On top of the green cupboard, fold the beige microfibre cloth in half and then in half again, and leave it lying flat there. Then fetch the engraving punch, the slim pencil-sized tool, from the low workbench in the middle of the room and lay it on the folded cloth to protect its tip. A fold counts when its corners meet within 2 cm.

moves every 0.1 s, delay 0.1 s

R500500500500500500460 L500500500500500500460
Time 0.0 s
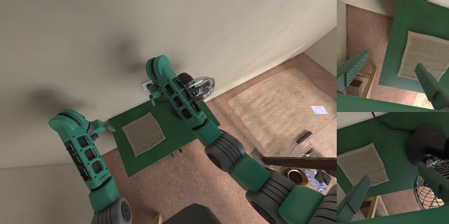C569 R495644323500600500588500547104e552603251 L411661277500600500588500547104e455622197

R495498499500500500460 L501494503500500500460
R489495497500499500460 L503485508500499500460
R480490496 L506473514
R474486496500498500460 L508464518500498500500
R469480497500498500460 L510458521500498500460
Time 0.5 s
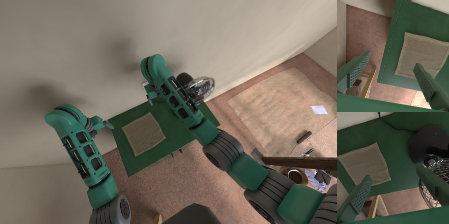C569 R489642322500600500588500547091e549601252 L413654281500600500588500547092e454620199

R467476497500498500460 L510454523500498500460
R466471499500498500460 L511453524500498500460
R467470501500498500464 L510453523500498500462
R468468503500498501500 L510455522500498500500
R471468505500498501500 L509459520500498499500
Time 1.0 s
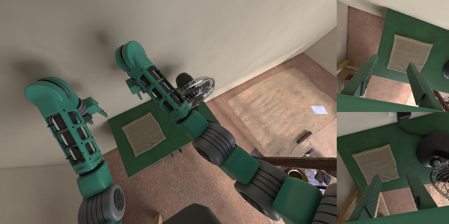C569 R473629322501600500586500551046e539591257 L418631292499600500586500551059e453606211

R477473505500498500500 L508468516
R484479504 L506476511500499500500
R491488502500499500500 L504487506
R496495501
L500499501
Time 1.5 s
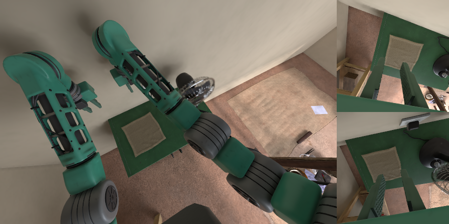C569 R464618324500600500585500553032e530580262 L421618298500600500585500553032e453591217

hold
hold
Re500501500 Le500497499
R501500503 L500500503 B498500501
R502500506500501500500 L501500507 B496500503
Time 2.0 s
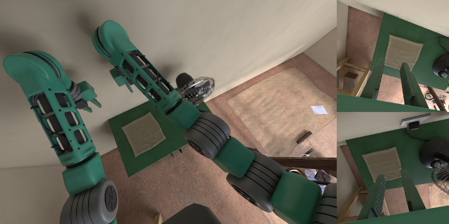C569 R463618324500600500585500553032e530580262 L421618298500600500585500553032e453591217

R503500510 L502500511500501500500 B493501505
R503500513500502500500 L502500515500502500500 B490501507
R504499515 L502500518500502500500 B487502509
R505500517500502500500 L503500521500502500500 B486502510
R505500518500502500500 L503500522500502500500 B485502511
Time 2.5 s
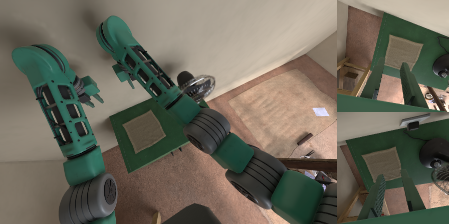C569 R465618330500600500586500551032e530579265 L422618306500600500586500551032e452589223

R506500520500503500500e501490510 L504499523501502500500 B485501511
R506500519e501489509 L505500521501502500500 B486501510
R506501516500502500500 L504500520501502500500 B487501509
R504499515 L502499517500502500500 B488501508
R503499512501502500500 L502499514 B491501507
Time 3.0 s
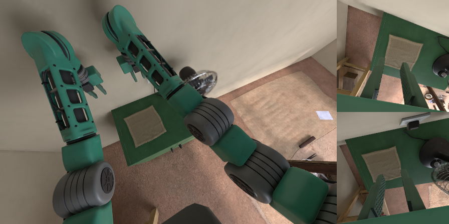C569 R468617339500600500588500548032e530573270 L424617316500600500588500548032e452582231

R503500508 L502501509500501500500 B494501505
L501500506 B497501503
R501499502500500501500
hold
R500500501
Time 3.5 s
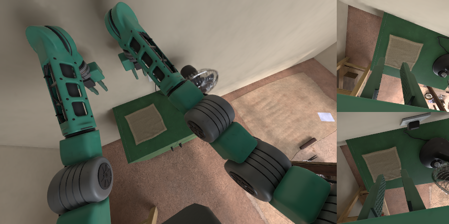C569 R469617342500600500589500546032e530571272 L424617320500600500589500547032e452578233

hold
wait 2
R500501500 L500501500
R500504500e500504500 L500504500e500504500
R500508500e500508500 L500508500e500508500
R500513500e500513500 L500513500e500513500
